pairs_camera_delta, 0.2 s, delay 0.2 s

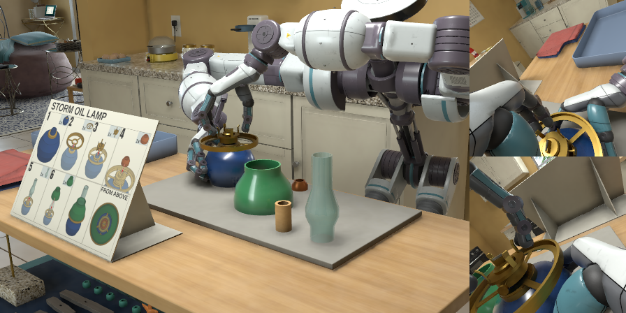R -27 23 1722, 60 59 -54, -76 21 -62, 119, tips 21 -19 149, 30 134 152, 6 125 155. L -15 -79 1683, 4 96 28, 100 -5 5, 64, tips 21 -16 153, 34 -100 155, 9 -100 155. Camera 1418, -4 -96 -28

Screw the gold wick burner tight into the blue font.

R: position x=+0 y=+0 z=+0 rotation rx=+0.3 ry=-0.1 rz=-0.3 grip=-6 thumb thumb_x=+1 thumb_y=+20 thumb_z=+4 index index_x=-2 index_y=-22 index_z=+6 middle middle_x=+1 middle_y=-6 middle_z=+0 | L: position x=-3 y=+0 z=+1 rotation rx=-1.5 ry=-42.5 rz=-12.6 grip=+1 thumb thumb_x=+0 thumb_y=+0 thumb_z=+0 middle middle_x=+0 middle_y=+0 middle_z=+0
